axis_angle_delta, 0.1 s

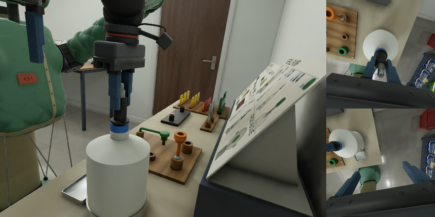R 623 -412 357, 0 0 -100, 0 -100 0, 110. L 707 -234 268, 0 0 -100, -4 -100 0, 27. Camera 929 -582 394, -32 90 -31, 93 36 10

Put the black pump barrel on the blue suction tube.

right position: 0.0 0.0 0.0; rotation: -0.53 -0.85 0.02 0.1
left position: 0.0 0.0 -0.7; gripper: 0.0
